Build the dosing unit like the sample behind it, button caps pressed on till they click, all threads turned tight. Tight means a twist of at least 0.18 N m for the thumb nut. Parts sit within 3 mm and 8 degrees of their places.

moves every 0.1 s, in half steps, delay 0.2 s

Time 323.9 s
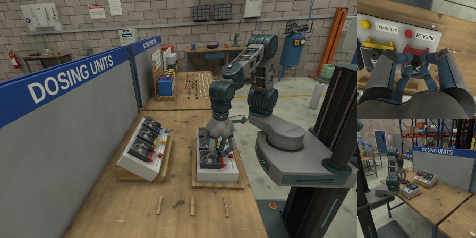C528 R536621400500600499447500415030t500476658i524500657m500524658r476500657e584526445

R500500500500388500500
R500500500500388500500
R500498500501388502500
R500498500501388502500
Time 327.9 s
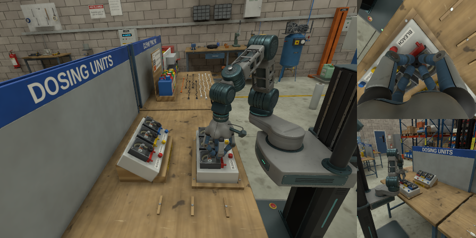C528 R536623400500600500401500514019t500481657i520500657m500519657r481500657e584526445

R500500500498614501500
R499500498498614501500
R500498500500612500500
R499500498500612500500
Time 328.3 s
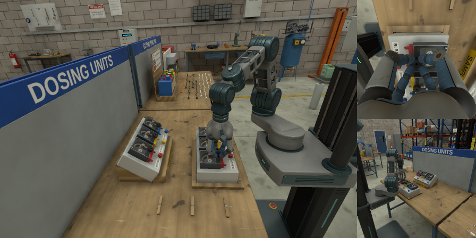C528 R536623400500600500444500583019t500481657i520500657m500519657r481500657e585528444

R499500498500612500500e510508497
R500498500498612501500
R500500500500606500500
R500500500500568500500
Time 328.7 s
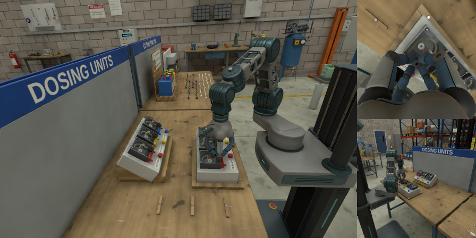C528 R536623400500600500522500598019t500481657i520500657m500519657r481500657e585529444

hold
hold
hold
Rt500505498i491500496m500491496r509500496
